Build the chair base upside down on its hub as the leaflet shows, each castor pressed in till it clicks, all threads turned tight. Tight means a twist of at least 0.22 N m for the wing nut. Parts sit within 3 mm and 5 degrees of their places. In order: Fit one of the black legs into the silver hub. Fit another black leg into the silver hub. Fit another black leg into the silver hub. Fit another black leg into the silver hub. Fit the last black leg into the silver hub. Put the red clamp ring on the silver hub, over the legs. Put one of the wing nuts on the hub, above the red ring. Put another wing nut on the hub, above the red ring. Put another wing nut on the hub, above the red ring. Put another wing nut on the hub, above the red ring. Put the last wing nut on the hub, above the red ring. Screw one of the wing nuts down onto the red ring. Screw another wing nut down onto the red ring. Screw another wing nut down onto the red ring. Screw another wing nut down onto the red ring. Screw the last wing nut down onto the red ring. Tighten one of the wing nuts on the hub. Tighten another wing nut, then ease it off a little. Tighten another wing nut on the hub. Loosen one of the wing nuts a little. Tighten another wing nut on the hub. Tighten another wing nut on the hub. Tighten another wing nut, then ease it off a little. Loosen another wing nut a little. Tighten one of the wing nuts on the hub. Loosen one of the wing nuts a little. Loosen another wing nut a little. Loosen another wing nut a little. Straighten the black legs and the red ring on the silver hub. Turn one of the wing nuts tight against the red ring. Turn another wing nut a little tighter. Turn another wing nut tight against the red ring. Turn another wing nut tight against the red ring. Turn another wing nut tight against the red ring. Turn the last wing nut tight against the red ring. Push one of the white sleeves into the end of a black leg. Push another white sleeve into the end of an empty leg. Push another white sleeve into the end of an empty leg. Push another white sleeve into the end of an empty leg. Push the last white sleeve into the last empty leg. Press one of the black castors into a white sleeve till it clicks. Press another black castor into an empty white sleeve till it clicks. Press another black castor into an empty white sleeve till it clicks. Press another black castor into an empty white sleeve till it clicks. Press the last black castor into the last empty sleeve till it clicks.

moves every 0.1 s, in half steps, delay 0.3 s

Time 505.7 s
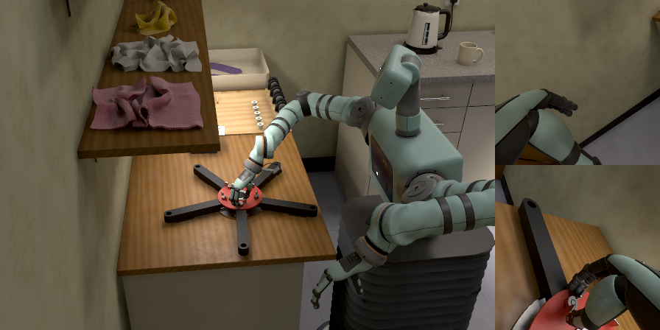C533 R498771607499600500417499444022t502522603i520555605m508558606e555717683 L548709441500600500596500528080t513510603i518411604m503410605e644655453

R500498507500440500500t509499501i500503501m499500500
R499496506500442500500t506495500i500506500m499503500
R499496506500452500500t504492500i500508500m499506500
R499496503500462500500m499506500
R500494500500474500500
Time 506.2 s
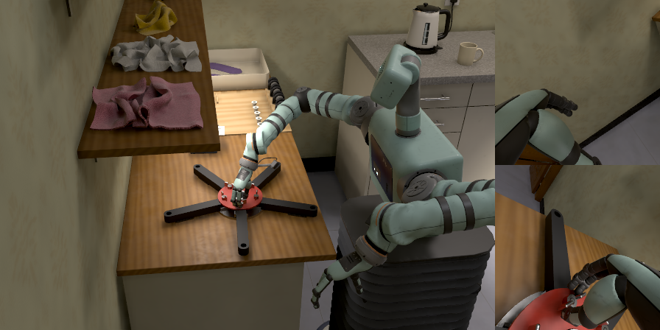C533 R497771608500600501444500417023t510522604i520557606m506558605e554713684 L548709441500600500596500528080t513510603i518411604m503410605e644655453

R500492500498486501500m500501500
hold
R503496501
R503496501
hold
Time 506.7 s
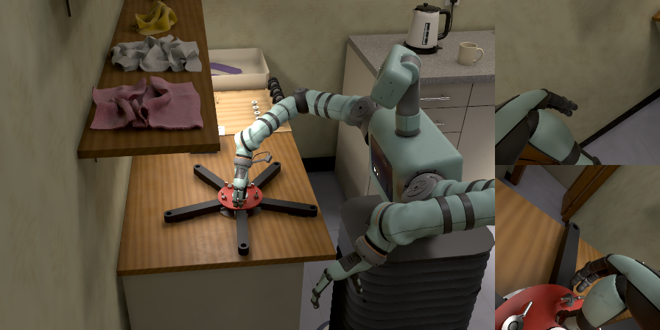C533 R497771608499600500468500405037t513515604i520564605m505564605e552713682 L548709441500600500596500528080t513510603i518411604m503410605e644655453

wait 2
R503482501t500505500i500495500m500495500
R503468501500498500500
R505464504500492500500i500495500m500495500
R509466506500486500500t500504500i500496500m500496500
R515478511501472497500t500499500i500499500m500499500
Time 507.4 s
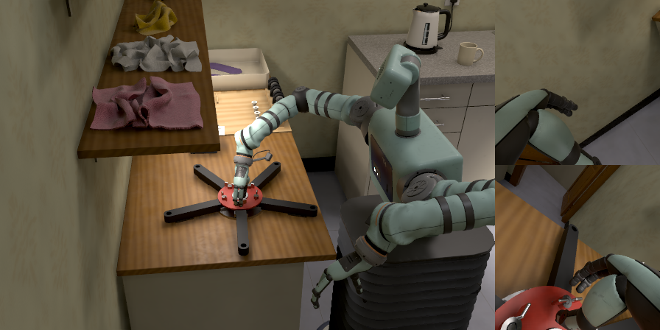C533 R497768608499600500468500405032t513517604i520562605m505562605e553712682 L548709441500600500596500528080t513510603i518411604m503410605e644655453

R519488516501458497500t500504499i500498499m500498499
R525494522500444500500t500501500i500499500m500499500
R530496526500434500500t500502500m500498500
R533496526501430497500t500505499i500497500m500497499
R533498526501430497500t499501500i500499500m500499500
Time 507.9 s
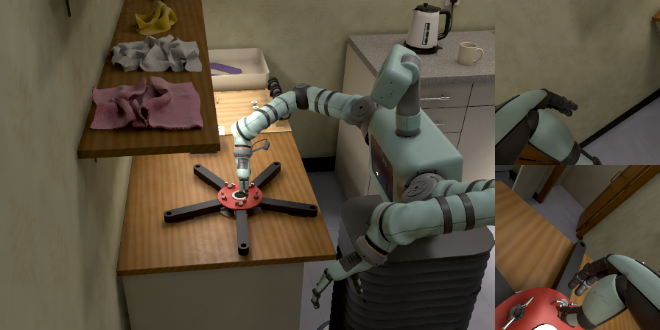C533 R500762611499600500495500400024t513521604i520557605m505557605e553710683 L548709441500600500596500528080t513510603i518411604m503410605e644655453

R529502524502438499500t500502500i500499500m500499500
R525504519502450499500t500498501i500501500m500501501
R519514514502464499500
R511520509502476499500m500501500
R506514505
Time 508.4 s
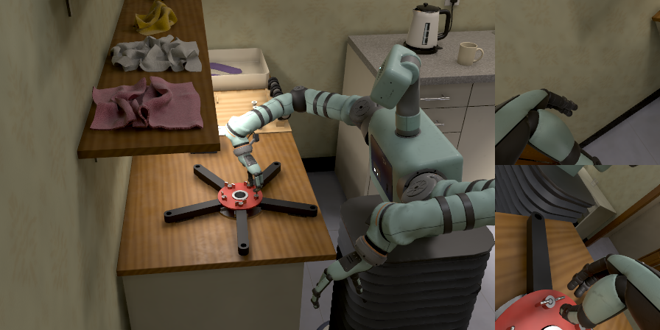C533 R508763618500600500554500416019t513524604i520555605m505555605e550711681 L548709441500600500596500528080t513510603i518411604m503410605e644655453

hold
R503498501
hold
hold
hold
hold
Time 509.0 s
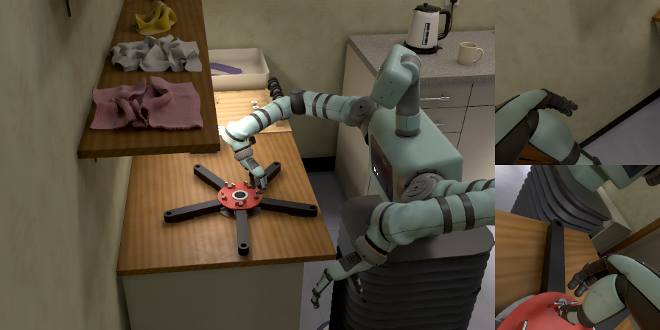C533 R510766619500600501566500425022t513522605i520556605m505556605e549713679 L548709441500600500596500528080t513510603i518411604m503410605e644655453

R502498499
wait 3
R498482508500506500500
R494470519500514500500
R485478535498526501500
R478492546498538501500
R475496551500542500500
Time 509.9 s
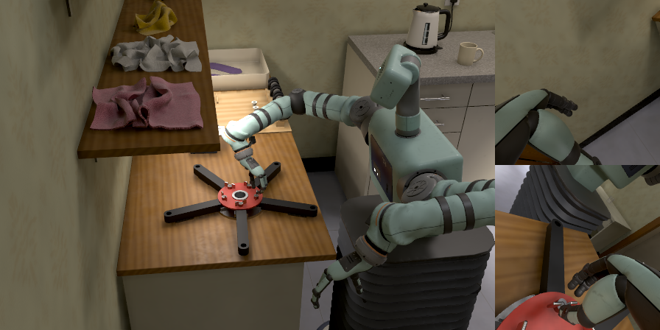C533 R510765620500600501564500423022t513522605i520556605m505556605e549712680 L548709441500600500596500528080t513510603i518411604m503410605e644655453

R478500549501540502500
R483514536501528502500
R492524520500516500500
R497516509500508500500
hold
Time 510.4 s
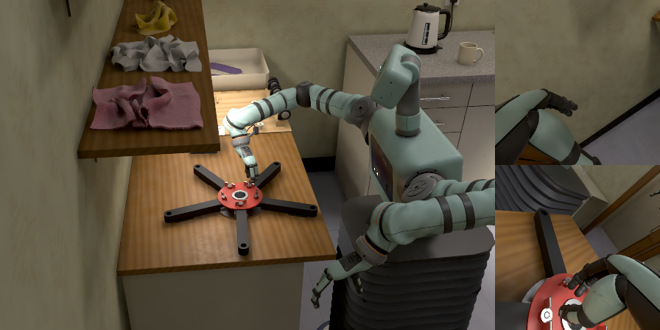C533 R504763632500600500535500406022t513522605i520556605m505556605e556708686 L548709441500600500596500528080t513510603i518411604m503410605e644655453

hold
hold
hold
R503504501
R503512501499500503500
R503516501
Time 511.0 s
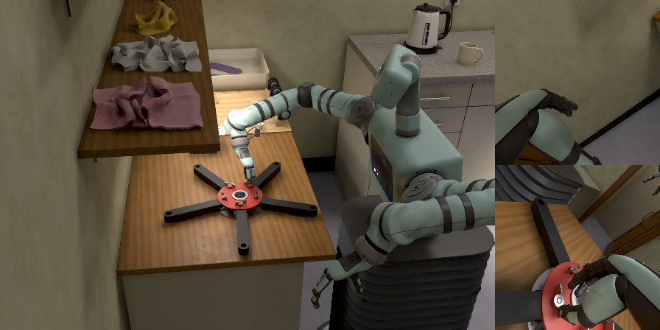C533 R503766634500600500528500404022t513522605i520556605m505556605e557710687 L548709441500600500596500528080t513510603i518411604m503410605e644655453

R503514501
R502510499
R502506499500498500500
R503502501500480500500
R503500501500460500500
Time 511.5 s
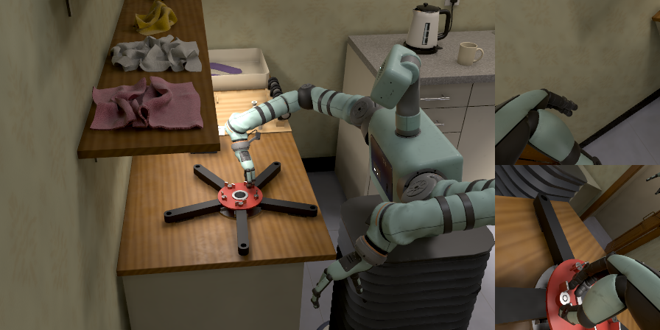C533 R503770635499600500528500404022t513522605i520556605m505556605e558712686 L548709441500600500596500528080t513510603i518411604m503410605e644655453

R501498497502448499500
R499498496503442501500
R502498496501438502500t499501500
R503498498500438500500t496502499
R504498499502438499500i501498500
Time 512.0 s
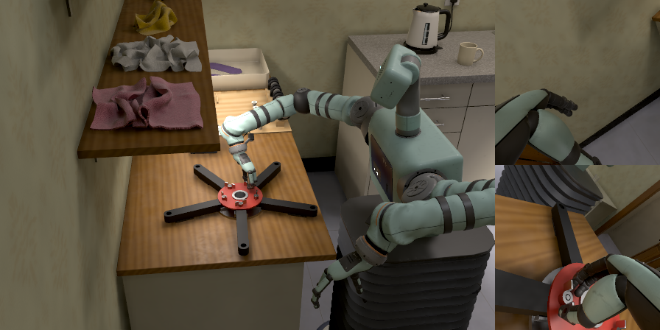C533 R503771634500600500552500415022t514522605i520557605m505556605e553714682 L548709441500600500596500529080t513510603i518411604m503410605e644655453

R506498501503438501500t489503499
R508498504503438501500t488502500i503500500
R509498506502436499500t489507499i503498499m500497499
R506496505501436502500t491512497i503496499m500495498
R503496505501436502500t493514496i502495499m500495498e480482478
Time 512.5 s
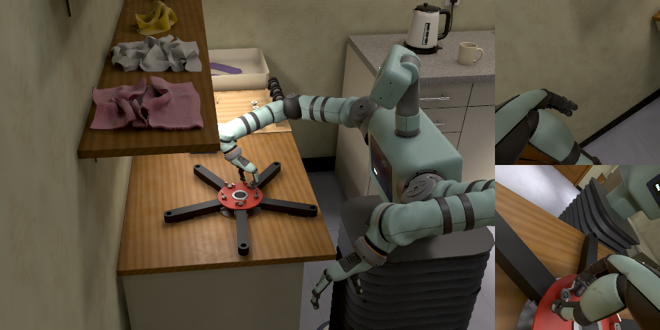C533 R503771633499600500588500452025t525520604i517558605m505556605e544715673 L548709441500600500596500529080t513510603i518411604m503410605e644655454

R505496504503438501500e478470479
R505496504502440499500i501494499e480468482
R504498502500452500500t497507498e487476487
R503496501500466500500t498504499i500497499
R504496499500482500500t499501500i500499500m500501501
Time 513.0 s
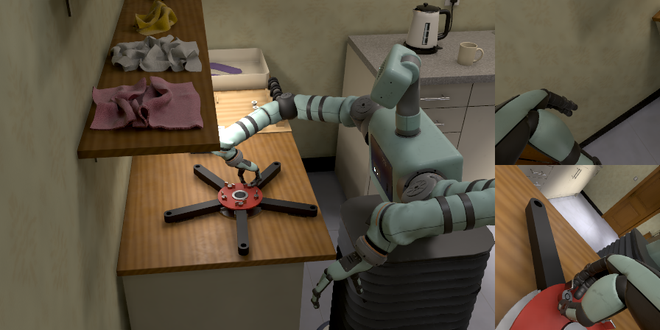C533 R504771634499600500599501515015t517527603i519557605m505551603e538711668 L548709441500600500596500528080t513510603i518411604m503410605e644655453

R504498499500498500500t499499501i500500501
R503498501500522500500t499500500i500501500
R500498500500542500500t500501499m500499499
R500494500500542500500t500500499m500500499
R501490502498532501500t500499500i500502500m500502500
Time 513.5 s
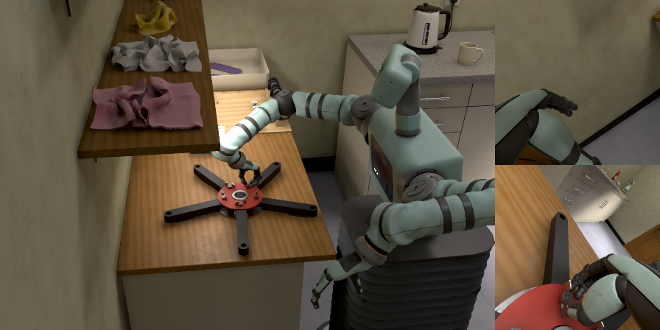C533 R504771634499600500591500541013t516527603i519555605m505552604e537707666 L548709441500600500596500528080t513510603i518411604m503410605e644655453

R501486502498518501500t500496500i500504500m500505500
R503480501500508500500t499494501m500507501
R503474501500504500500t498493502i500503501m500506502
R501474502500508500500m500504502
R501480502500530500500t498496501m500502501
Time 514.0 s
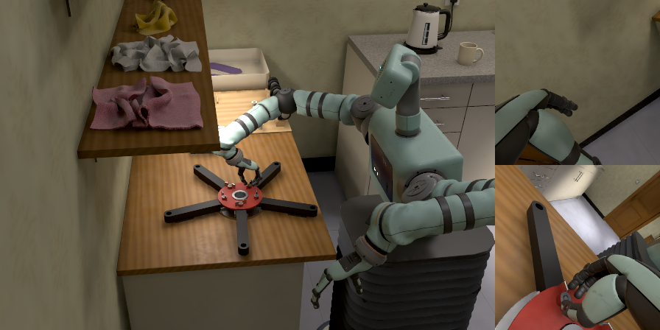C533 R504770634499600500599501512015t515527603i519556605m505552603e538706668 L548709441500600500596500528080t513510603i518411604m503410605e644655453

R501490502500554500500t499498500
R502494503498562501500m500501500
R502494503498564501500e521492527
R502492503498564501500i501500500
R502492503497562499500
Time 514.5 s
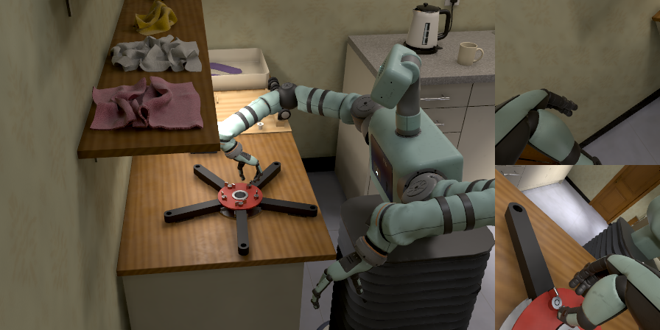C533 R504765634499600501599501487029t513519604i519560606m505560605e539703671 L548709441500600500596500528080t513510603i518411604m503410605e644655453

R502494503499556498500
R502496503500548500500
R501496502498538501500
R501496502498526501500
R501496502498514501500
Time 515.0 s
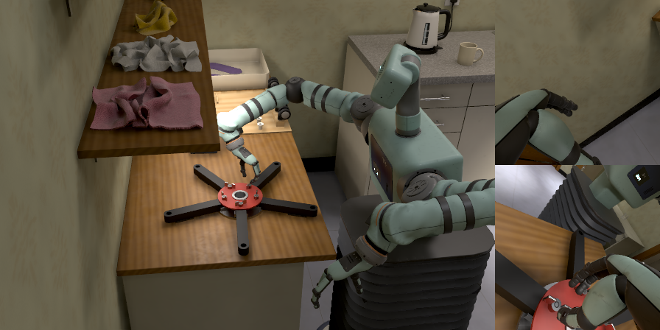C533 R504764634500600501575501433029t513518604i520560606m505560605e547701679 L548709441500600500596500528080t513510603i518411604m503410605e644655453

hold
R503496501500500500500
hold
R501498497500496500500
R497500478500486500500
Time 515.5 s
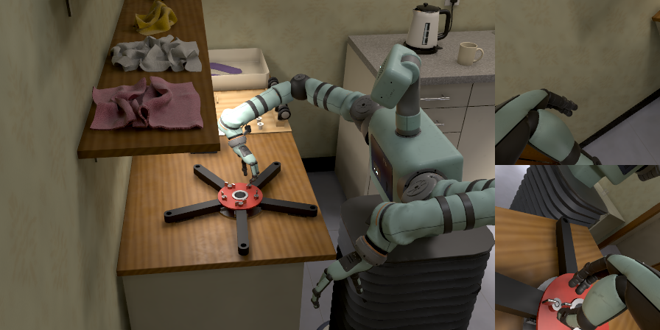C533 R504764635499600500558501419029t513518604i520560606m505560605e551700682 L548709441500600500596500528080t513510603i518411604m503410605e644655453

R491502458500476500500
R483502436500464500500
R480504421502454499500e435516423
R481504419502452499500e437512415
R482502425500456500500
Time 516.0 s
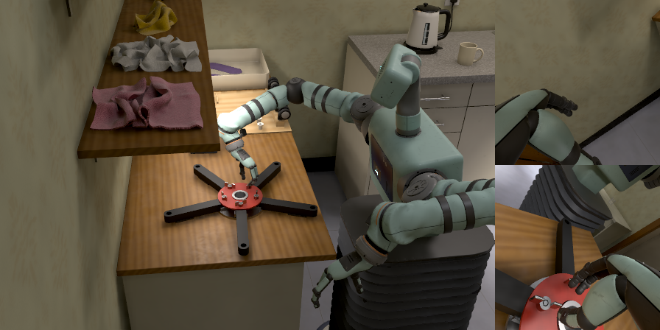C533 R502764628499600500569500428030t513518604i520560606m505560605e546702678 L548709441500600500596500529080t513510603i518411604m503410605e644655453

R486502441501466502500
R492502460501476502500
R499502481498486501500
R502498496
hold
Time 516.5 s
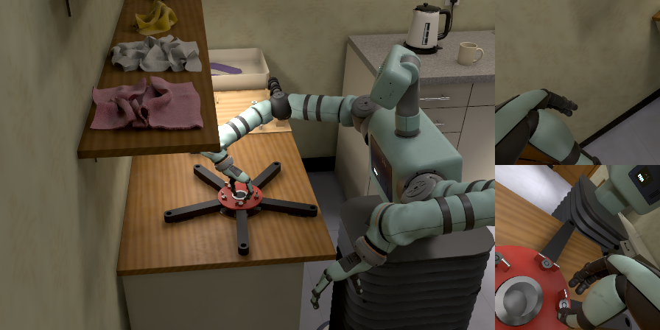C533 R496766609500600501592500460030t513518604i520560606m505560605e531706657 L548709441500600500596500528080t513510603i518411604m503410605e644655454

hold
R501498502
hold
R501502502501498502500t500502500i500498500m500498500
R501510502501496502500t500504499i499496499m500498499
R501514502500494500500t500501500i500497500m500498500
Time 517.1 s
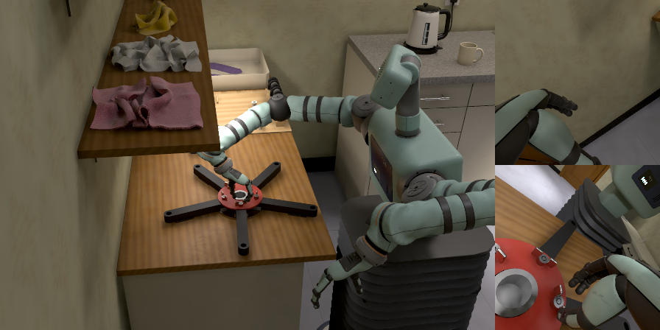C533 R496766607500600500593500464030t513518604i520560606m505560605e530706654 L548709441500600500596500529080t513510603i518411604m503410605e644655454

R501516502500494500500t500501500
R501514502500496500500t500505499i500497499m500497499
R501508502t500500501i500499500m501500500
R503504501500488500500t500503500i499497500m500498500
R503500501500470500500t500506498i499496499m500497499
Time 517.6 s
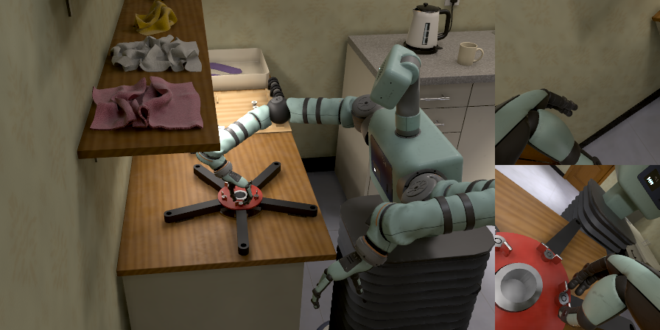C533 R496770607500600500595500467025t513520604i520557606m505558605e530709653 L548709441500600500596500528080t513510603i518411604m503410605e644655454

R503498501501456502500t501510497i499494498m499495498
R504498499501448502500t499498501i501501500m500500501
R504496499500444500500i501501500
R504496499500444500500t497501500i501499500m500501501
R506498501500444500500t495507498i501496499m500497499
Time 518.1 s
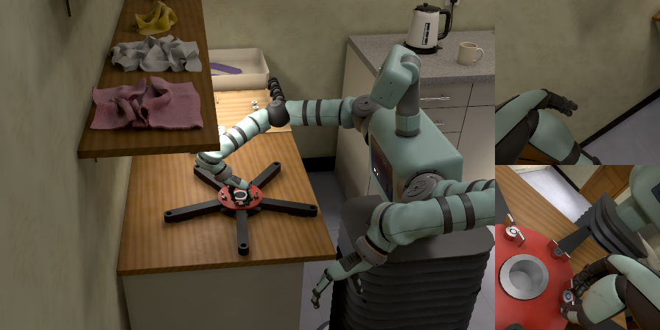C533 R496772607500600501599500488018t514525603i519555605m505554604e528710649 L548709441500600500596500529080t513510603i518411604m503410605e644655454

R505498504502442499500i501495499
R503498505502442499500t492505499i501496499m500499499e496490483
R502498506500442500500i501497499m500501500e495484489
R502498506500448500500t493503500i501497500e497484492
R502498506500460500500
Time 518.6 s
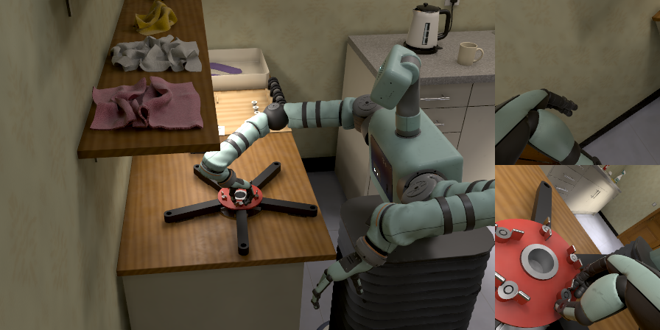C533 R497771606500600500592500540019t521523604i518556605m505553604e526709643 L548709441500600500596500529080t513510603i518411604m503410605e644655454

R502498506500476500500
R501498504500490500500i501498499
R499498503500510500500t497502499i501499499m500501500
R499498503500534500500t498500500i501501500m500503501
R499496503501544502500t498495500i501504500m500506501
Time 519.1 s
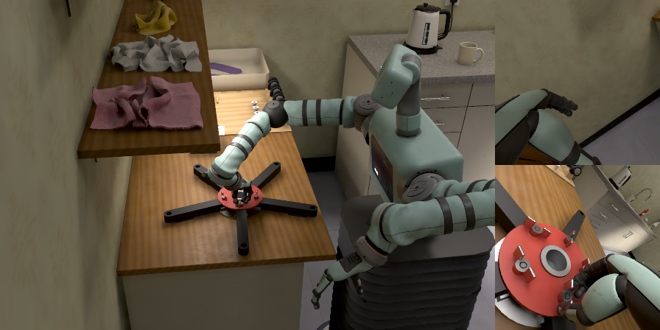C533 R497771607500600500568500573019t516523605i519556606m505554604e526706642 L548709441500600500596500528080t513510603i518411604m503410605e644655453

R501492502499538503500t499494500i501505500
R501488502498524501500i500504500m500504500
R501482502499512498500
R503476501500506500500
R503472501500504500500
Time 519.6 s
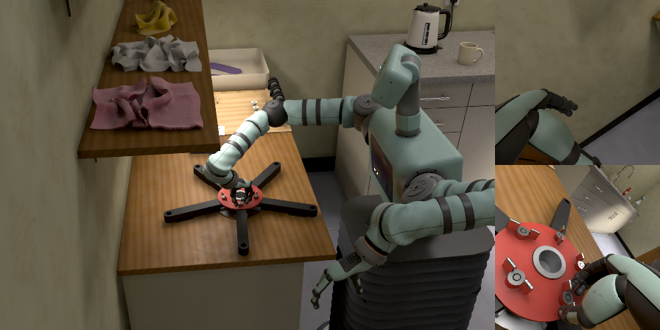C533 R497771607499600501584500554026t513520604i520559605m505559605e526705642 L548709441500600500596500528080t513510603i518411604m503410605e644655453

R501478502500520500500
R501488502500548500500
R501492504498566501500
R501494504498570501500
R501496504500572500500
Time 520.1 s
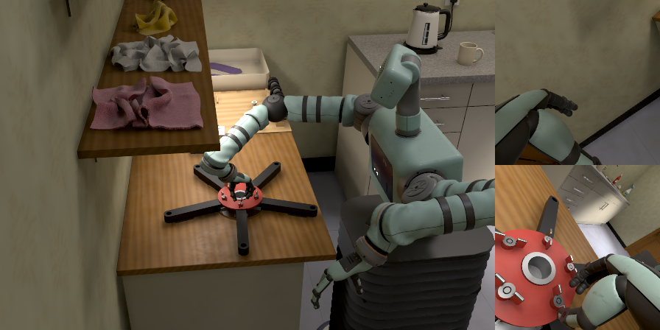C533 R497766607499600501590500543030t513518604i520561605m505561605e526701643 L548709441500600500596500528080t513510603i518411604m503410605e644655453

R502494503498572501500
R502494503498570501500
R501494504497570499500
R502494503497568499500
R502496503498560501500
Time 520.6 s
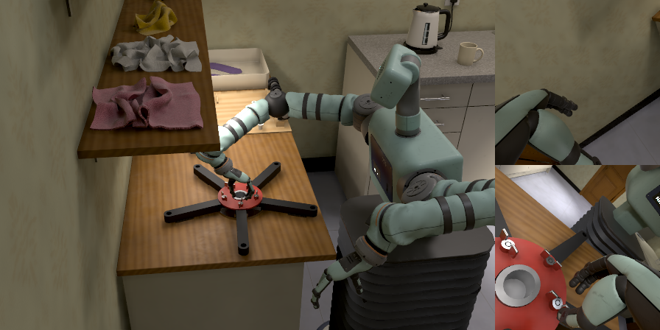C533 R496765607499600501597501477030t513518604i520561605m505561605e528701651 L548709441500600500596500528080t513510603i518411604m503410605e644655453

R502496503498550501500
R502496503498538501500
R501496502498524501500
hold
hold
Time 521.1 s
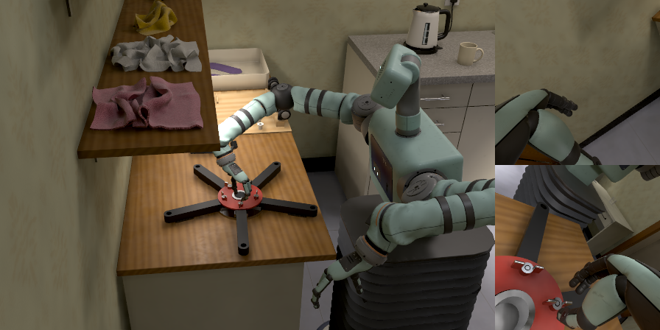C533 R496764608499600501567501426030t513518604i520561605m505561605e535700664 L548709441500600500596500528080t513510603i518411604m503410605e644655453

hold
R503498501500500500500e500510500
Re504530502
Re506544501
Re507546500
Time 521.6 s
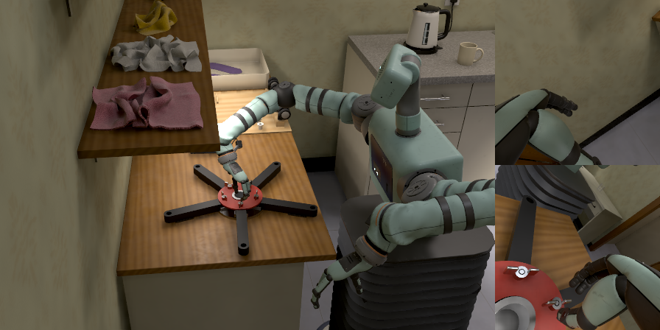C533 R496764608499600501559501419030t513518604i520561605m505561605e536700667 L548709441500600500596500528080t513510603i518411604m503410605e644655453

Re506548498
Re507546495
hold
hold
hold
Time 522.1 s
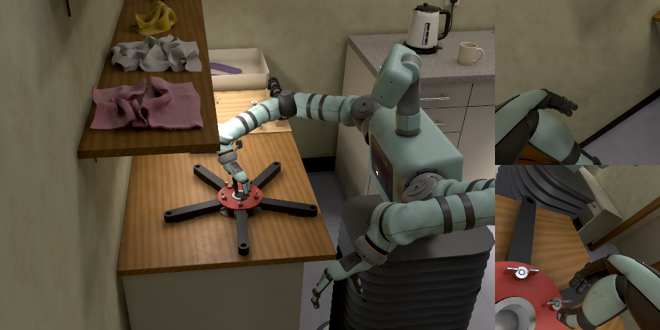C533 R496764608499600501559501419030t513518604i520561605m505561605e538711667 L548709441500600500596500528080t513510603i518411604m503410605e644655453

hold
R494492519500506500500
R487486541500514500500t500503500i500498500m500497500
R476490565499522498500t500504500i500496500m500495500
R469496582499526498500t500502500i500499500m500499500
